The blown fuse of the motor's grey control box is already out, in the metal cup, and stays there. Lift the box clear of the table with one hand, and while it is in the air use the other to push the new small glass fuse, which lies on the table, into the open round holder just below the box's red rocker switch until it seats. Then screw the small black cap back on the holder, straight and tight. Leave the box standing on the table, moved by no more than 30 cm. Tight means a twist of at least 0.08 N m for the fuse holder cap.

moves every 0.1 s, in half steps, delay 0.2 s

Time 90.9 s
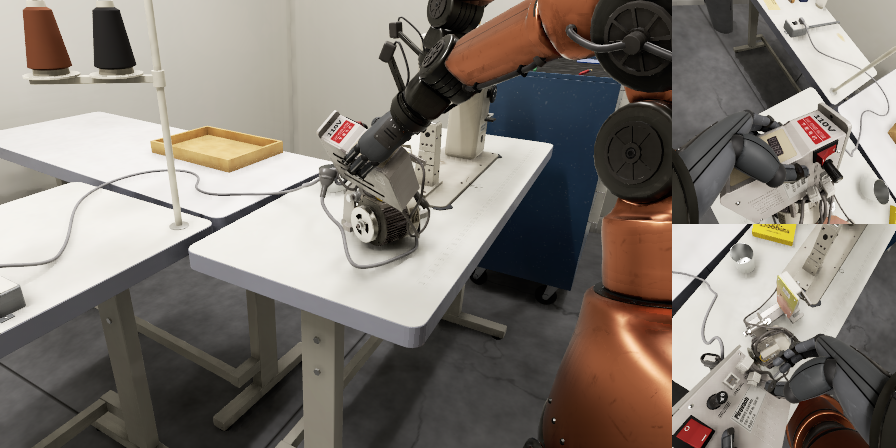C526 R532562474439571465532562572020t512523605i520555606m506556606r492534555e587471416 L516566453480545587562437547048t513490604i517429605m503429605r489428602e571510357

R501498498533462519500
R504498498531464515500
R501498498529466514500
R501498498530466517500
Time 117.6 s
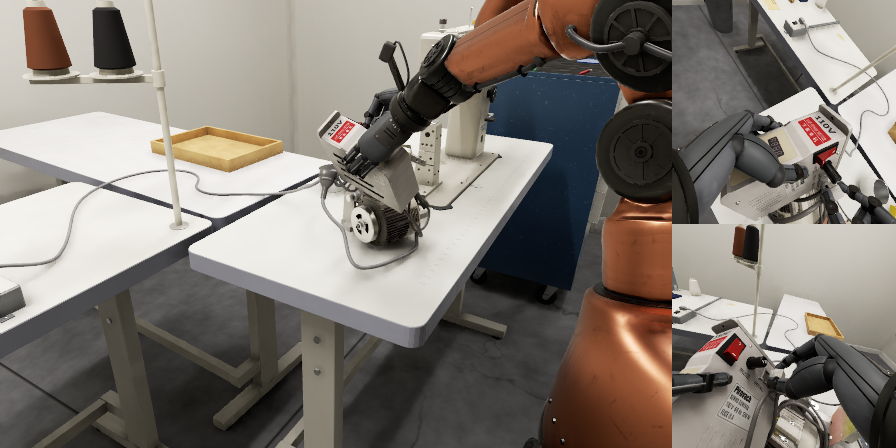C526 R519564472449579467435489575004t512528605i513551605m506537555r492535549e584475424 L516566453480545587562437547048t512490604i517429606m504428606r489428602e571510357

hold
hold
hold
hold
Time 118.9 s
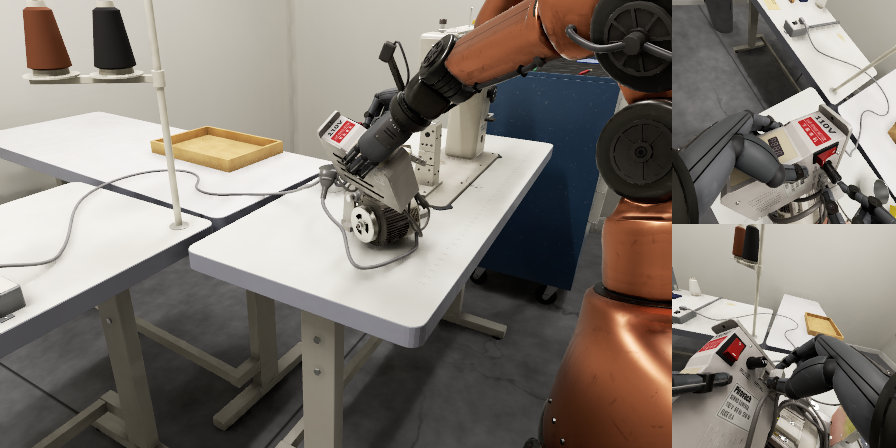C526 R519564472449579467435489575004t512528605i513551605m506537555r492535549e584475424 L516566453480545587562437547048t512490604i517429606m504428606r489428602e571510357

hold
hold
hold
hold
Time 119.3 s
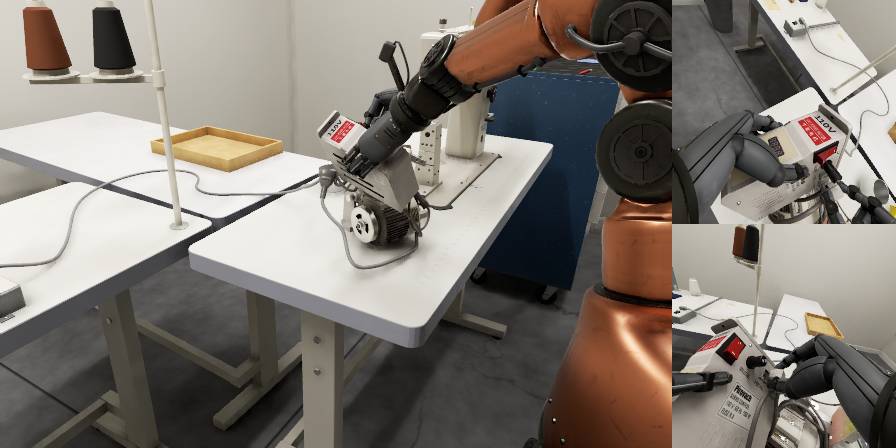C526 R519564472449579467435489575004t512528605i513551605m506537555r492535549e584475424 L516566453480545587562437547048t513490604i517429606m504428606r489428602e571510357

hold
hold
hold
hold
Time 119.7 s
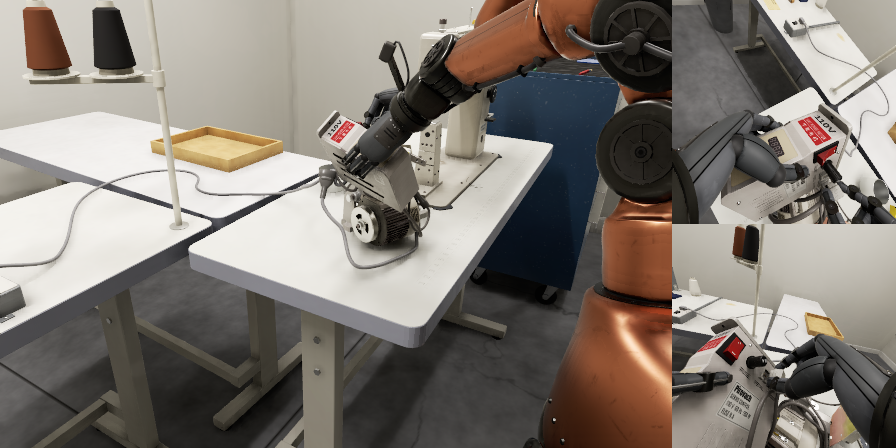C526 R519564472449579467435489575004t512528605i513551605m506537555r492535549e584475424 L516566453480545587562437547048t513490604i517429606m504428606r489428602e571510357

hold
hold
hold
hold
hold
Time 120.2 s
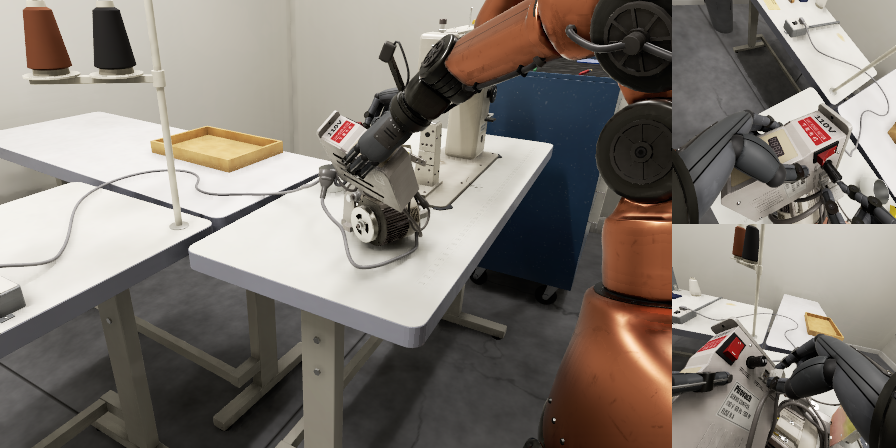C526 R519564472449579467435489575004t512528605i513551605m506537555r492535549e584475424 L516566453480545587562437547048t513490604i517429606m504428606r489428602e571510357

hold
hold
hold
Lm500519495
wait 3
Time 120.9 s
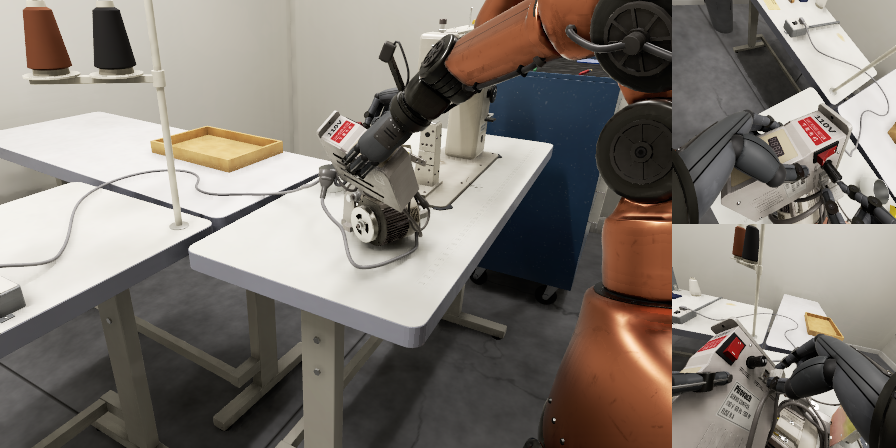C526 R519564472449579467435489575004t512528605i513551605m506537555r492535549e584475424 L516566453480545587562437547048t513490604i517429606m504428605r489428602e571510357

hold
hold
hold
hold
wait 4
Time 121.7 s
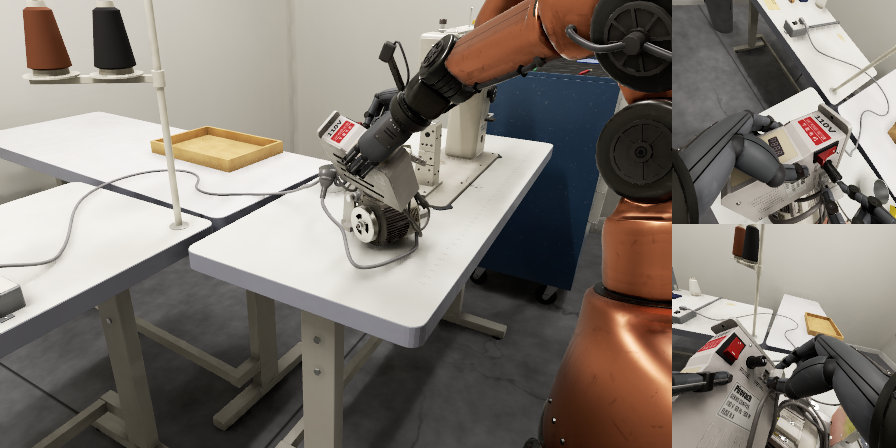C526 R519564472449579467435489575004t512528605i513551605m506537555r492535549e584475424 L516566453480545587562437547048t513490604i517429606m503429605r489428602e571510357

hold
hold
hold
hold
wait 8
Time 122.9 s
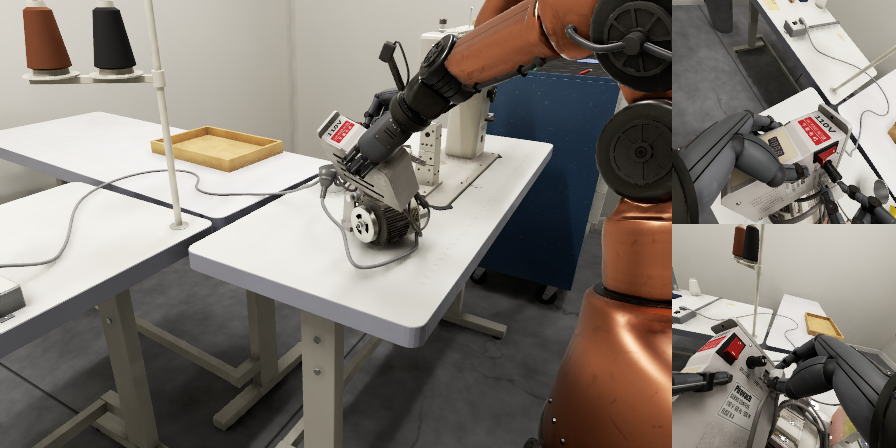C526 R519564472449579467435489575004t512528605i513551605m506537555r492535549e584475424 L516566453480545587562437547048t513490604i517429606m503429605r489428602e571510357

hold
hold
hold
hold
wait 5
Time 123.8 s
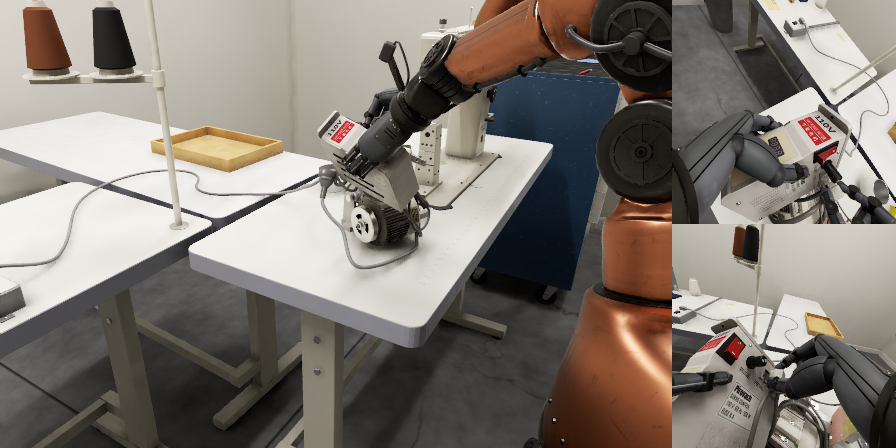C526 R519564472449579467435489575004t512528605i513551605m506537555r492535549e584475424 L516566453480545587562437547048t513490604i517429606m503429605r489428602e571510357

hold
hold
hold
hold
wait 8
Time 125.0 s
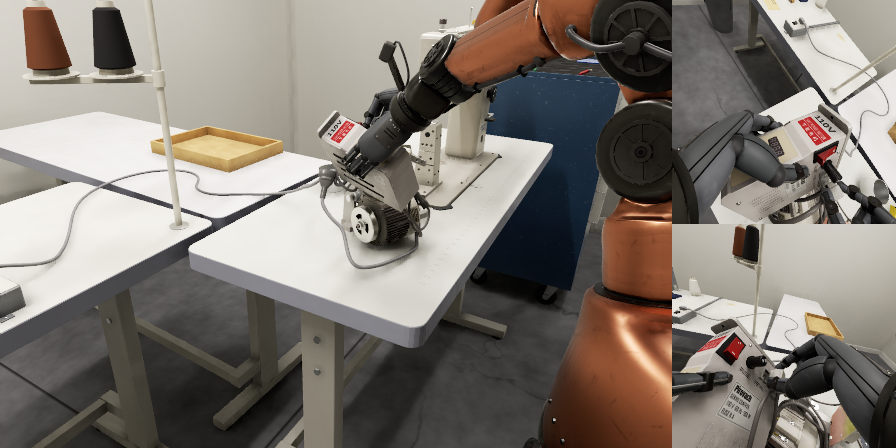C526 R519564472449579467435489575004t512528605i513551605m506537555r492535549e584475424 L516566453480545587562437547048t513490604i517429606m503429605r489428602e571510357

hold
R501498496503502495500
R499498494507502490500
R497496493512502486500
R494496494511502483500
R494498494510502485500
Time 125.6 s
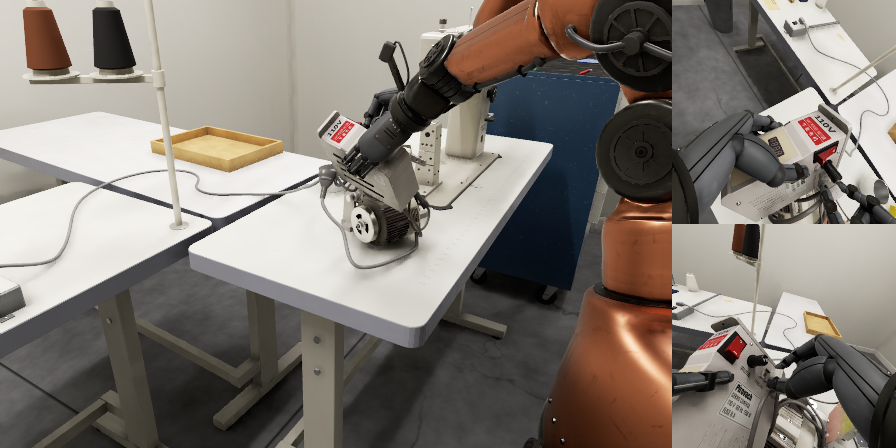C526 R519564472452583470436490576004t512528605i513551605m506537555r492535549e585474422 L516566453480545587562437547048t513490604i517429606m503429605r489428602e571510357

R497498493508502488500
R499500494
R498502496
hold
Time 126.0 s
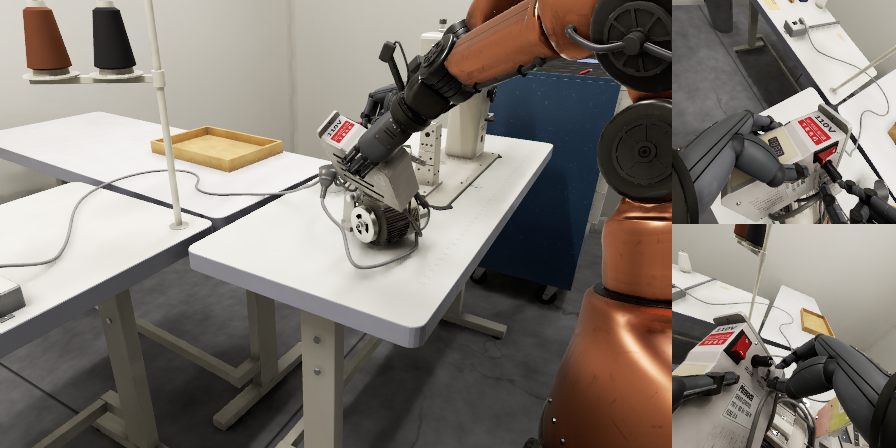C526 R518564471460589477436491576004t512528605i513551605m506537555r492535549e586473420 L516566453480545587562437547048t513490604i517429606m503429605r489428602e571510357

R499500497
hold
hold
hold
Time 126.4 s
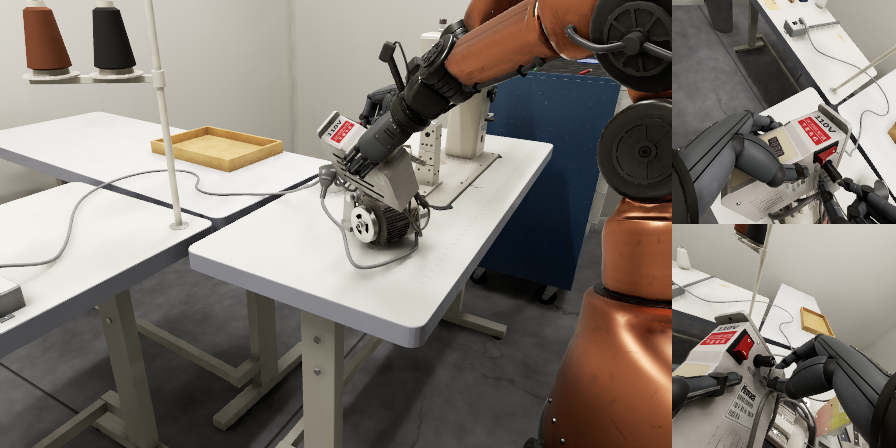C526 R518564471460589477436491576004t512528605i513551605m506537555r492535549e585473420 L516566453480545587562437547048t513490604i517429606m503429605r489428602e571510357

hold
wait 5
R500498500
hold
R498500499
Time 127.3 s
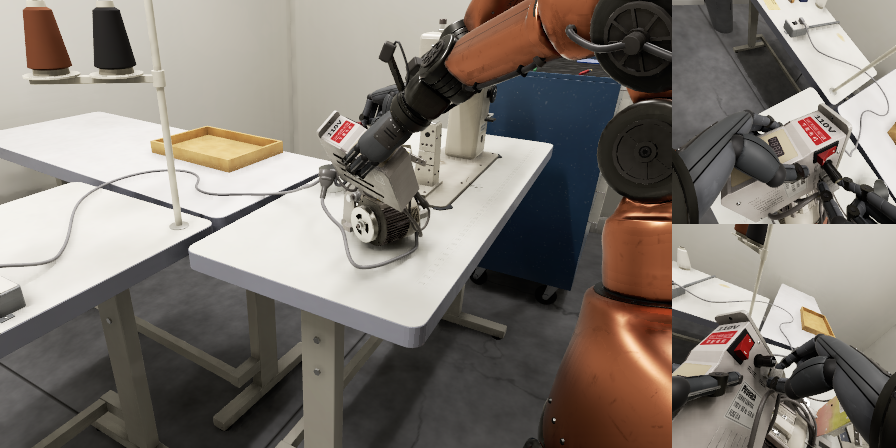C526 R518564471460589477436491576004t512528605i513551605m506537555r492535549e585473420 L516566453480545587562437547048t513490604i517429606m503429605r489428602e571510357

hold
R499500497
R499500497
R498502496
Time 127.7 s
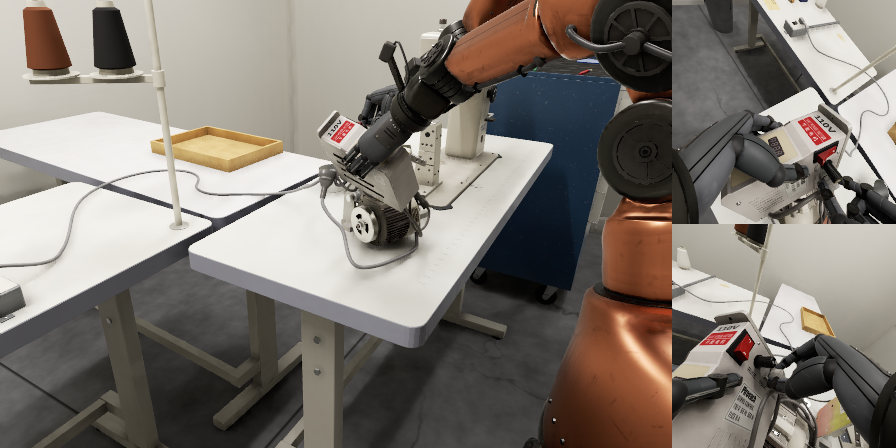C526 R517565471460589477436491576004t512528605i513551605m506537555r492535549e585473420 L516566453480545587562437547048t513490604i517429606m503429605r489428602e571510357

hold
R499500497
hold
hold
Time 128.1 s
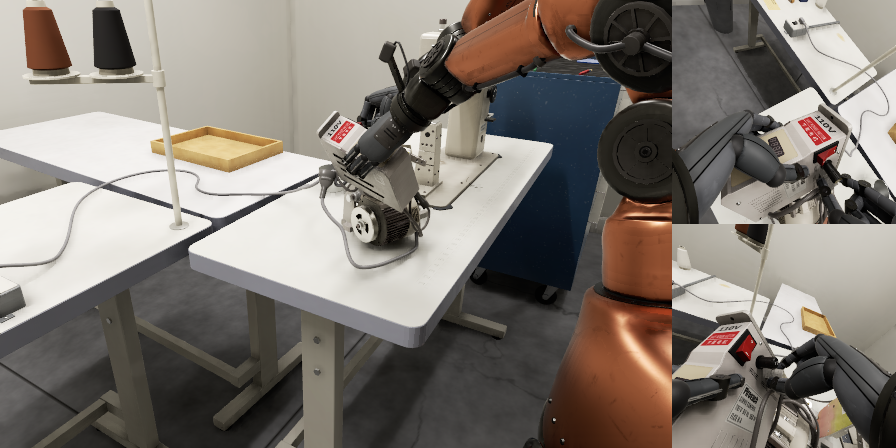C526 R517565471460589477436491576004t512528605i513551605m506537555r492535549e585473421 L516566453480545587562437547048t513490604i517429606m503428605r489428602e571510357

R501498498 L502494497
hold
hold
hold
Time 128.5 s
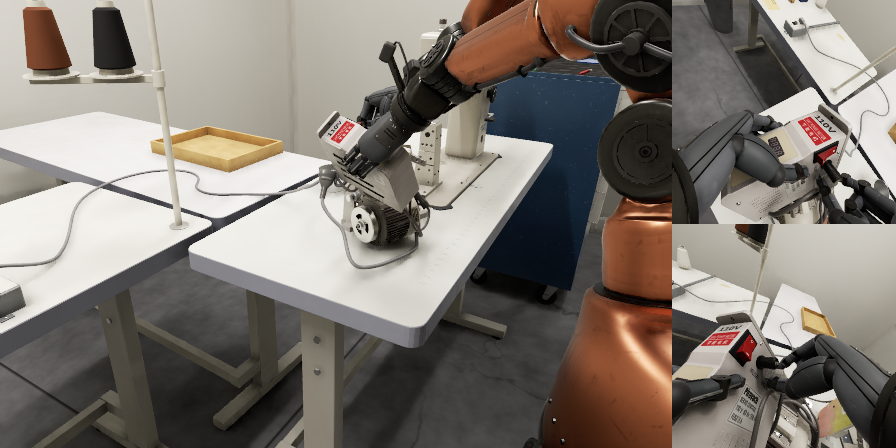C526 R517565471460589477436491576004t512528605i513551605m506537555r492535549e585473421 L516566453480545587562437547048t513490604i517429606m503429605r489428602e571510357

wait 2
Rt501509498i501492498
Rt502513496i502489496m500501499r500501499
Ri502488496
R499500497t502514496
Ri502488496m500500499r500500499
R498502496
Rm500500499
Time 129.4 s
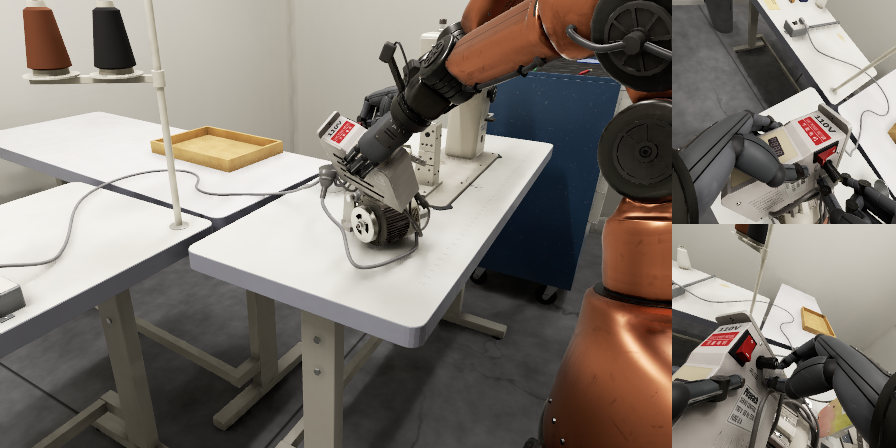C526 R517565471460589477436491576004t512528605i513551605m506538554r492536548e585473421 L516566453480545587562437547048t513490604i517429606m503428605r489428602e571510357

R499502494
hold
R499502497
R498502499
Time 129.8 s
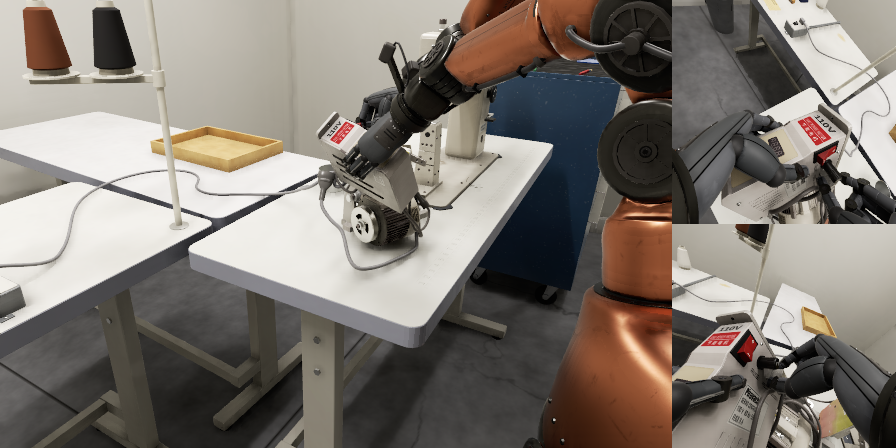C526 R516566470460589477436491576003t512528605i513551605m506538553r492536547e584473421 L516567453479546586562437548048t513490604i517429606m503428605r489428602e571510357

R497502498
hold
hold
hold
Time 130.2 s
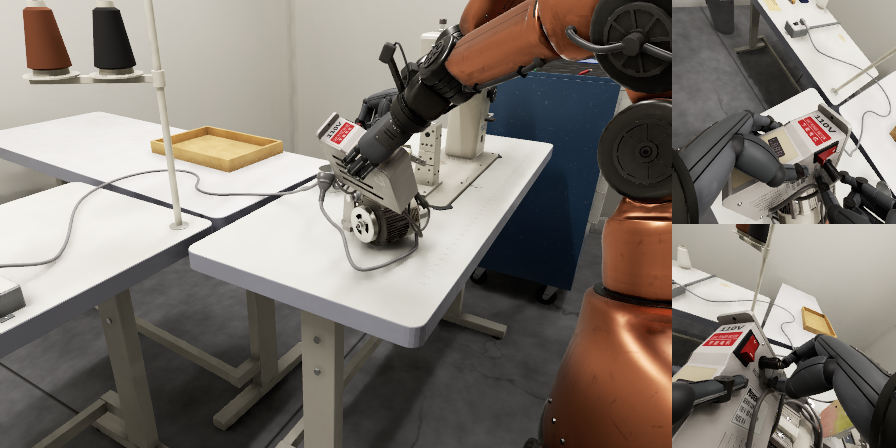C526 R516566470460589477436491576004t512528605i513551605m506538553r492536547e584474421 L516567453479546586561438548048t513490604i517429606m503428605r489428602e571510357

hold
R501498498
hold
hold
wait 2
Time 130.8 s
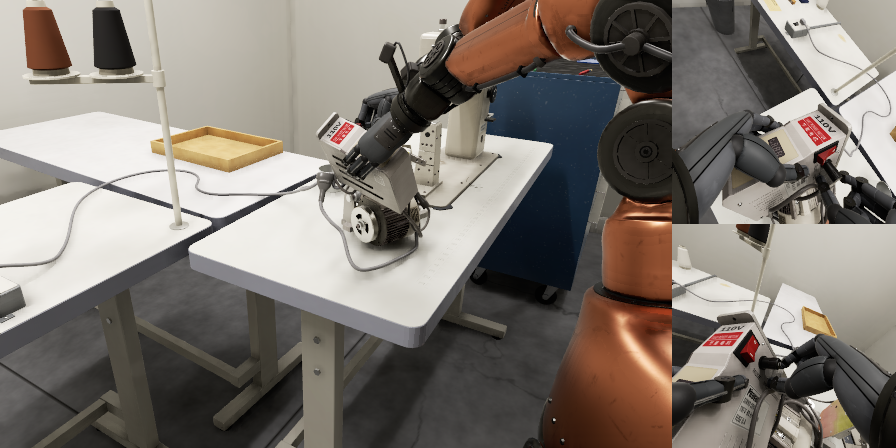C526 R516566470460589477436491576004t512528605i513551605m506538553r492536547e584474421 L516567453479546586561438548048t513490604i517429606m503428605r489428602e571510357

Rt502509497i501492497m500500502r500500501
R501500498t501501499i500500499m500499506r500499504
Rt501495499i499505500m500499505
Rt501495499i499505500m500499507r500499505
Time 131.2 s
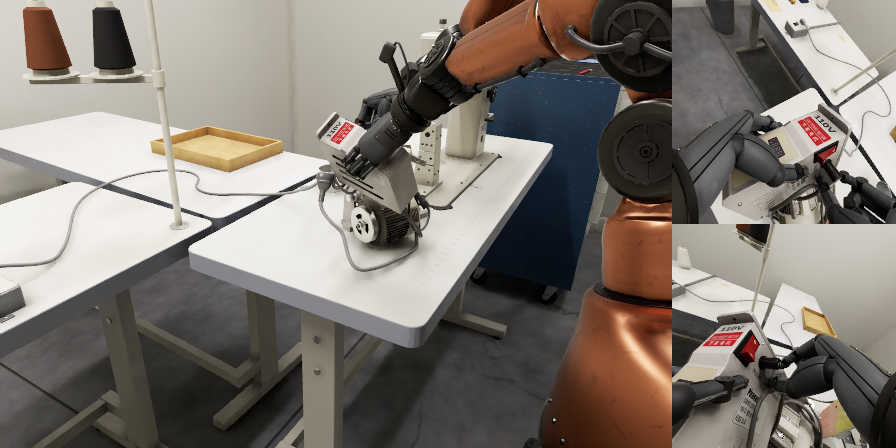C526 R516566470460589477436491576004t512528605i513551605m506538553r492536547e584474421 L516567453479546586561438548048t513490604i517429606m503428605r489428602e571510357

Rt501495500i499505501r500499505
Rt502495500i500502500
Rt502495501
hold
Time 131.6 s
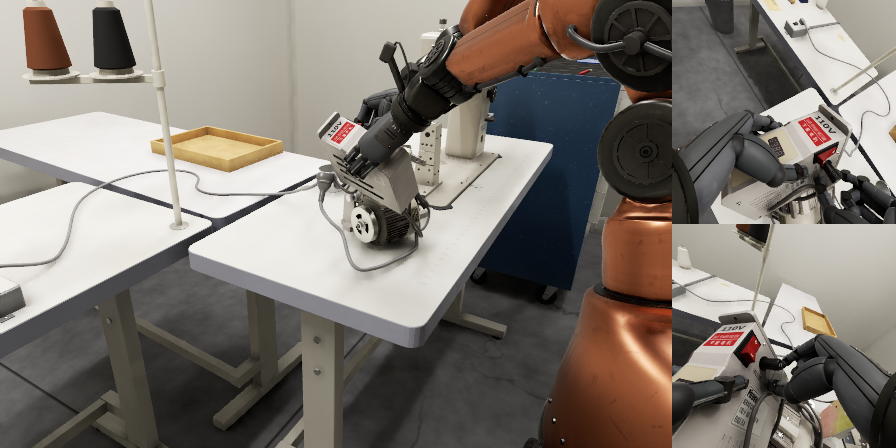C526 R516566470460589477436491576009t511524604i512556606m506536561r492534554e584474421 L516566453479546586562437548048t512490604i517429606m503428605r489428602e571510357

hold
R501498498t503496501
hold
R504498498t503496501
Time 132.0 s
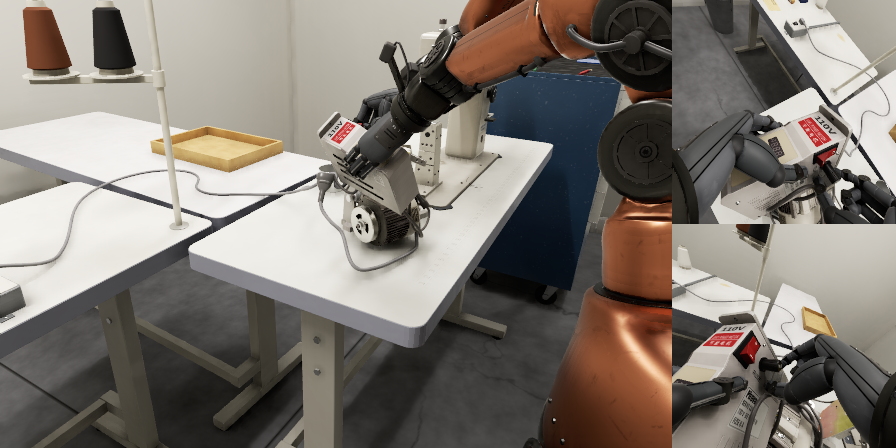C526 R516566470460589477436491576010t511523604i513556605m506536562r492534555e584474421 L516566453480546587562437548048t512490604i517429606m503428605r489427602e571509357

hold
hold
hold
hold
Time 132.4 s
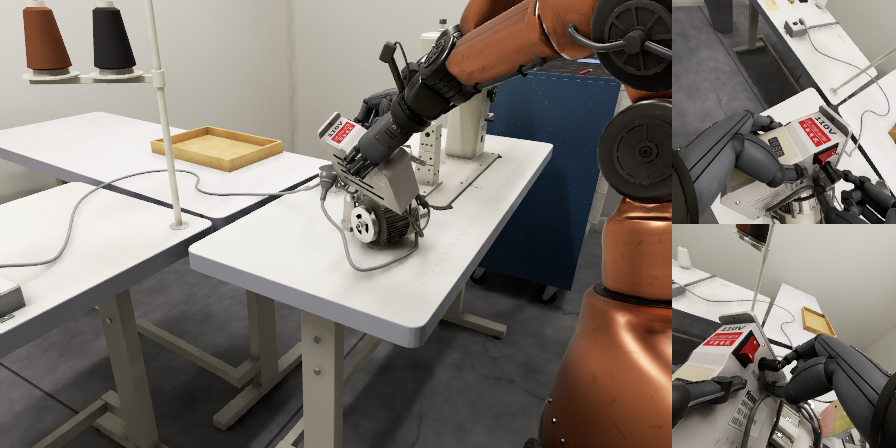C526 R516566470460589477436491576011t512522604i513556605m506536562r492534555e584474421 L516566453480546587562437547048t512490604i517429606m503428605r489427602e571509357

R503494499 Lt509457484m500519495
R506492502
R509488504
R514484504t501497501
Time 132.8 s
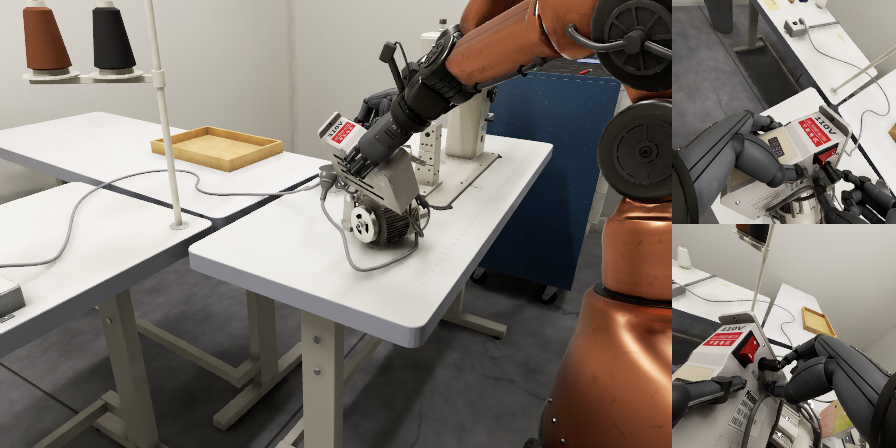C526 R516566471461589477436491576012t513522604i513556605m506536562r492534555e584474421 L516566453480546587562437547048t512490604i517429606m503428605r489428602e571509357

R514482504501498503500
R513482506500494507500t499497501
R511482505501486513500t498498500
R508484503501480520500t498502499
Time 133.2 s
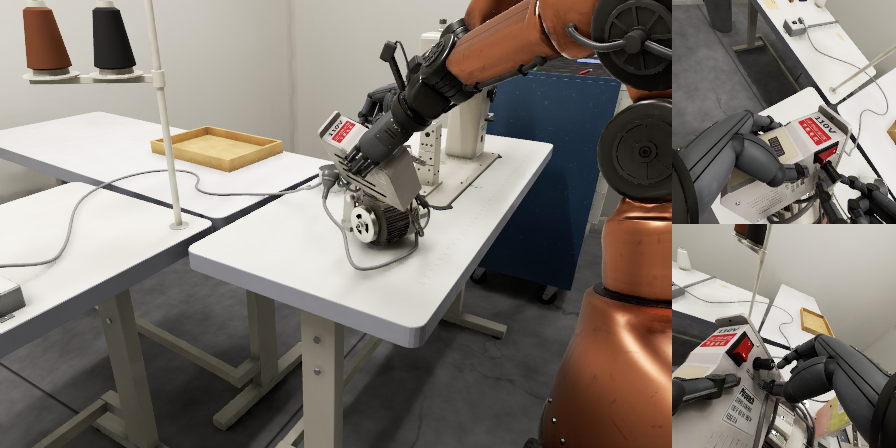C526 R519563472459588477435490575013t515520605i513556605m506536562r492534555e586473420 L516566453480545587562437547048t514490604i517429606m503429605r489428602e571509357

R507486500501478524500
R507486500502476525500t499503499 L501494498
R507486500502474525500
R507486500501474527500
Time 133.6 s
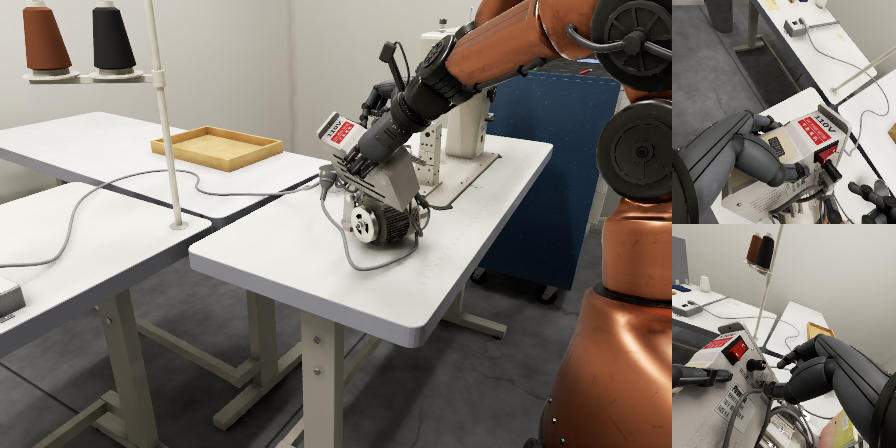C526 R520560472451582470427479565012t513521604i513556605m506536562r492534555e584475424 L516566453480545587562437547048t514490605i517429606m503429605r489428602e571510357

R507486500501474527500
R506486502501476527500
R504486501501476527500
R506488499501476524500
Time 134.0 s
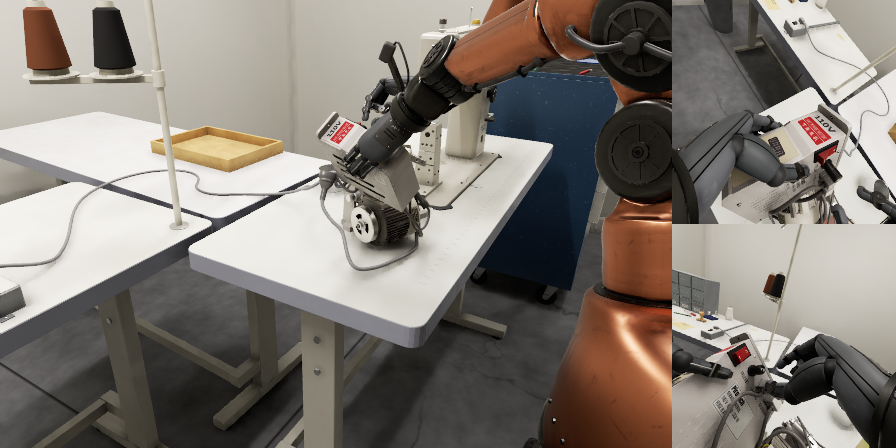C526 R521557472443573462421466552011t513522604i513556605m506536562r492534555e582479430 L516566453480545587562437547048t514490605i517429606m503429605r489428602e571510357

R506490499502482518500
R503492499501488513500
R503494499500494507500 Lt506457484
hold
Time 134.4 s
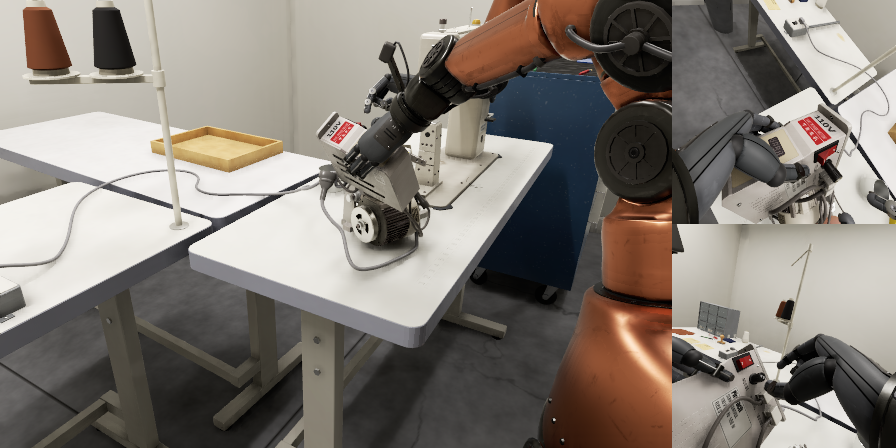C526 R522554473438563452421451537011t513522604i513556605m506536562r492534555e580485437 L516566453480545587562437547048t514490605i517429606m503429605r489428602e571510357

hold
hold
Rt500499500i500502500m500500501
Rt500492502i500510502m499501510
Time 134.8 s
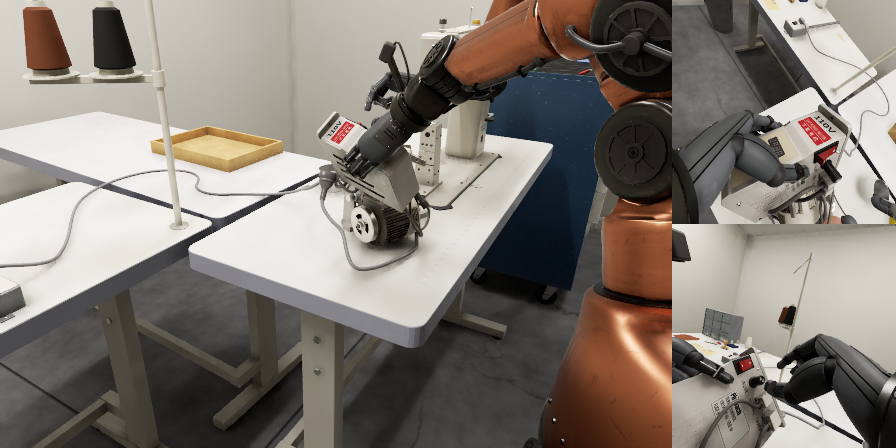C526 R522554473438561451422449536011t513522604i513556605m506536562r492534555e580486438 L516566453480545587562437547048t513490604i517429606m503429605r489428602e571510357

Rt499481502i501520502m498511529
Rt500472500i504527500m498533540
Rt500474497i506522497m498549533
Ri506514497m501538517
Rt500492498m502525502
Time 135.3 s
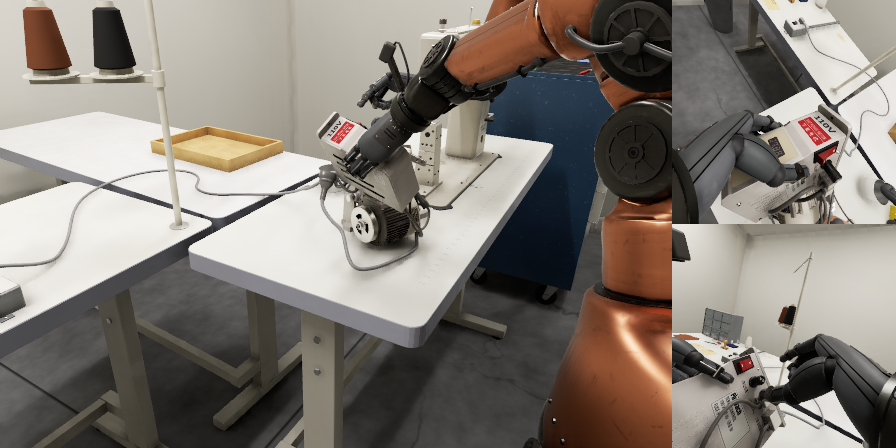C526 R522554473438561451422449536052t512501606i515579607m503553597r492534555e580486438 L516566453480545587562437547048t513490604i517429606m503429605r489428602e571510357

Rm502512499
Rm501507499
Rt500507501i500495501m500495500
Rt500512501i500485501m500488500
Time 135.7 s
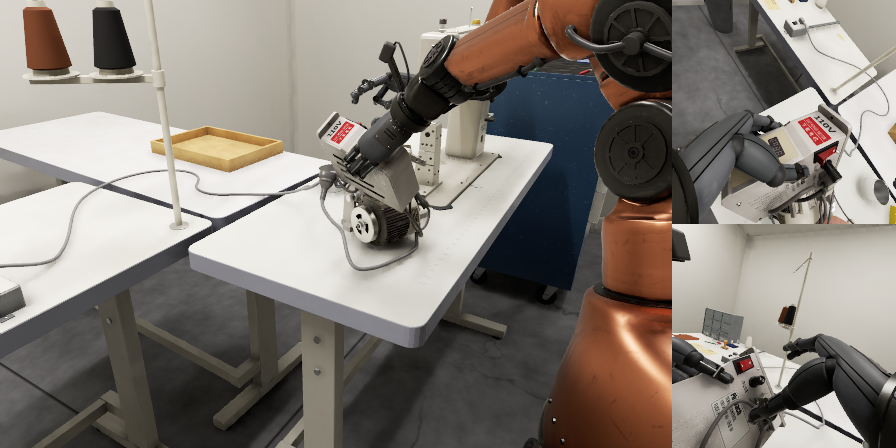C526 R522554473438561451422449536080t512489603i520589604m505588605r492534555e580486438 L516566453480545587562437547048t513490604i517429606m503429605r489428602e571510357

Rt500515501m500488500 Lt505457484r501508500
Rt500513500i500489500m500488500
Rt500512500i500489500m500488500
Rt500514500i500488500m500488500
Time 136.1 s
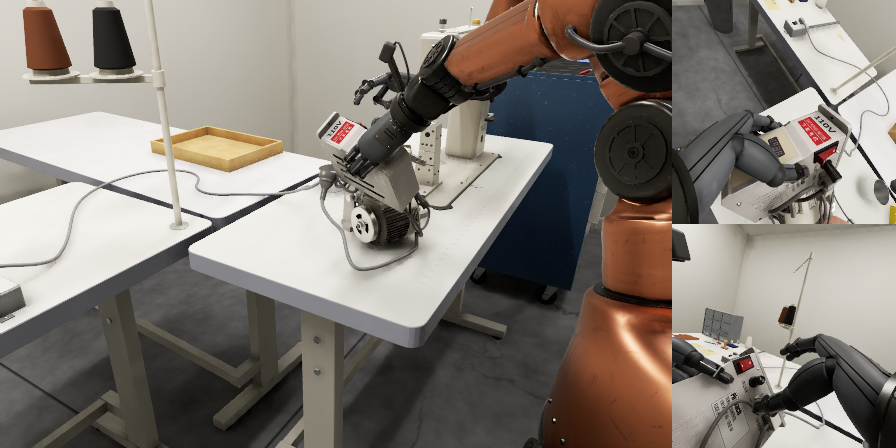C526 R522554473438561451422449536065t513500605i520576606m505579605r492534555e580486438 L516566453480545587562437547048t513490604i517429606m503429605r489428602e571510357

Rt500513500i500489500m500488500
Rt500511500i500488500m500488500
Rt500508500i500495500m500493500
Rt500503500i500494500m500495500
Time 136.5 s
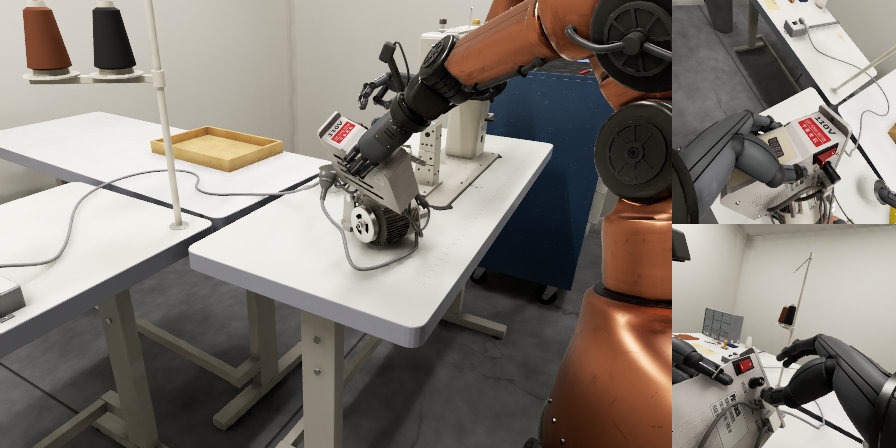C526 R522554473438561451422449536033t512517605i520563605m505563605r492534555e580486438 L516566453480545587562437547048t511490604i517429606m503428605r490428602e571510357

Rt500503500m500497500
Rt500503499i500496499m500497499
Rt500502500i500499500m500499500 Lt508457484
hold
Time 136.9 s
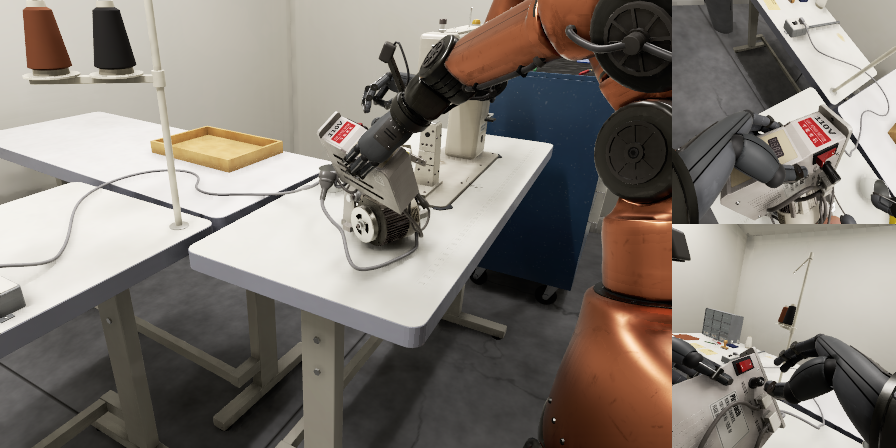C526 R522554473438561451422449536020t512523604i520555605m505556605r492534555e580486438 L516566453480545587562437547048t511490604i517429606m503428605r490428602e571510357

hold
hold
hold
hold
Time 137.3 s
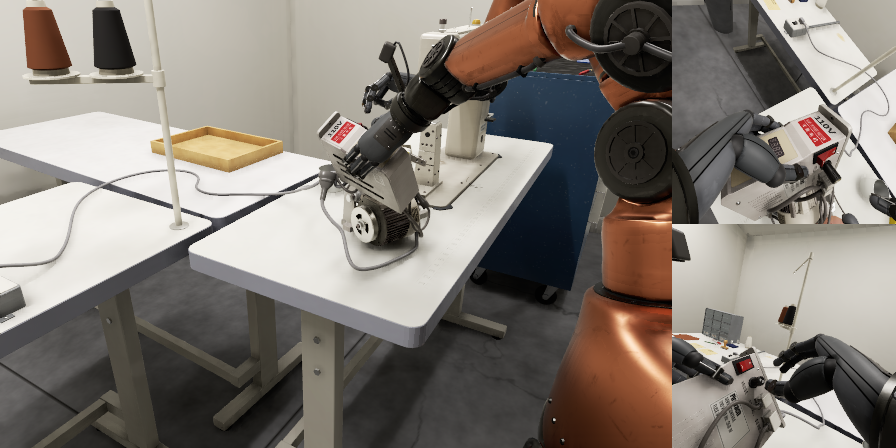C526 R522554473438561451422449536019t513524605i520555606m505556605r492534555e580486438 L516566453480545587562437547048t512490604i517429606m503428605r490428602e571510357

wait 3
R499498497
R499500497
R498500496
R498502496
R497504493
R497504493
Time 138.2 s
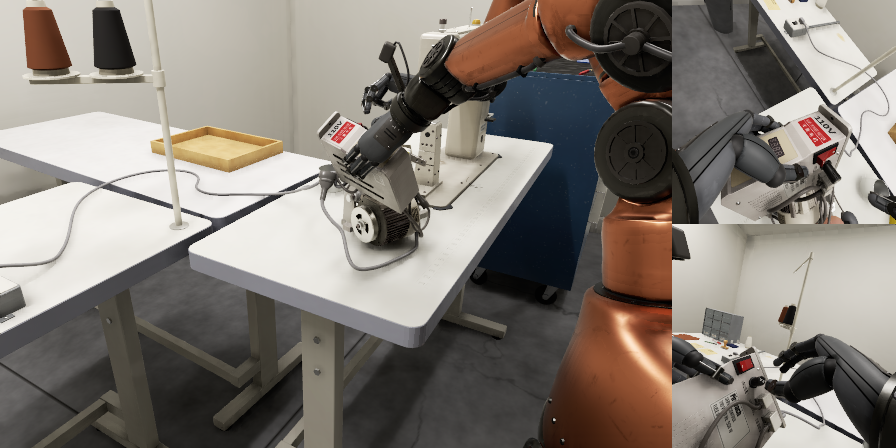C526 R521554472438561451422449536019t513524605i520555606m505556605r492534555e579486438 L516566453480545587562437547048t512490604i517429606m503428605r490428602e571510357

R494504494498498499500
R494504494
R496504495
R496504495501500498500
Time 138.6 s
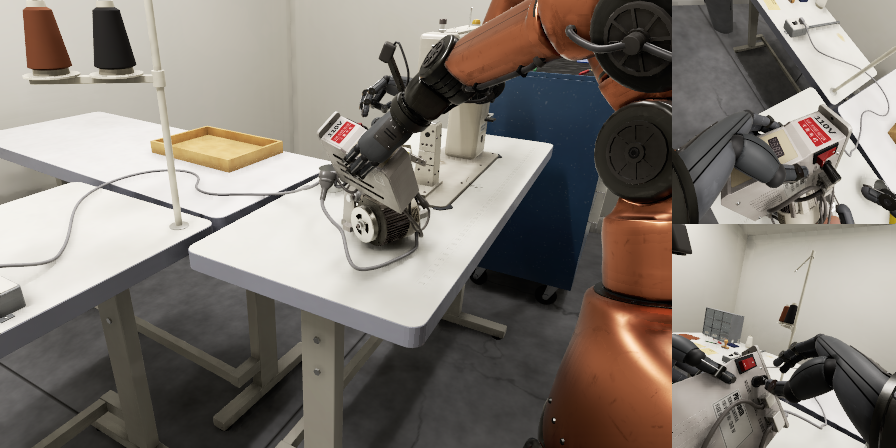C526 R520556471439561450421450536019t513524605i520555606m505556605r492534555e579487438 L516566453480545587562437547048t512490604i517429606m503428605r490428602e571510357

R494504494 Lt509457484r500508499
R494504494
hold
R499500497
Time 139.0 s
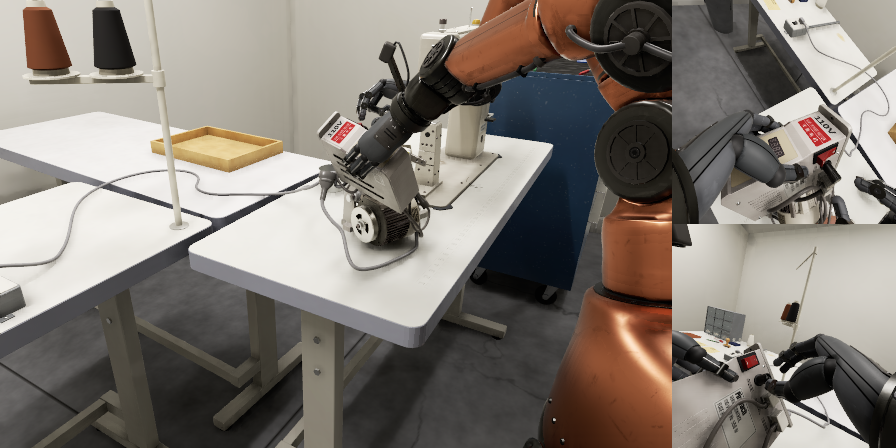C526 R519557471439562450421451536019t513524605i520555606m505556605r492534555e578487438 L516566453480545587562437547048t513490604i517429606m503428605r489428602e571510357

hold
hold
hold
R499500497
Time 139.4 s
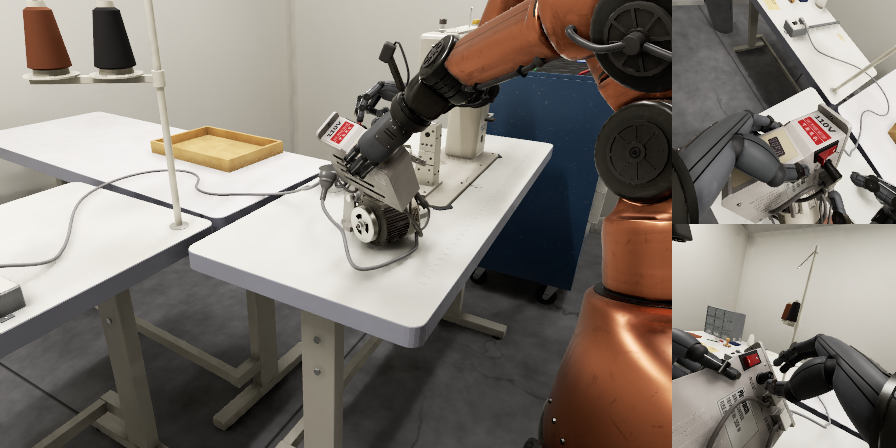C526 R518557470439562450421451536019t513524605i520555606m505556605r492534555e578487438 L516566453480545587562437547048t514490605i517429606m503429605r489428602e571510357

R499502494
R496504492499500502500
R496504492 Lt506457484r500508500
R494506491
